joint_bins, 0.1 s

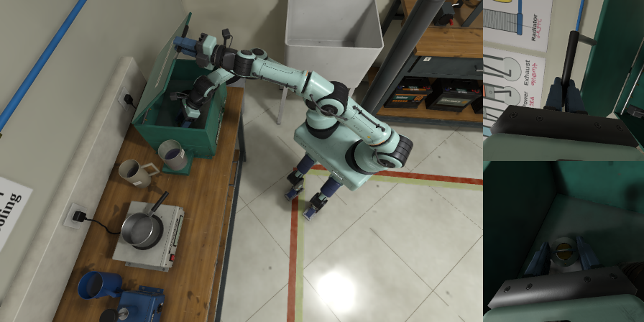R joints 82 67 107 94 73 -67 31, 475 -509 120, 64 -20 -75, -30 -95 0, 51. L joints -70 66 -18 34 68 -1 22, 364 -500 471, 52 -84 13, 9 -10 -99, 13. Torso joints 327. Camera 619 170 993, -24 -37 -90, -77 64 -6

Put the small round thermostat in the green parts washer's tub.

128 128 128 128 128 128 128 112 128 128 128 128 128 128 128 1 128
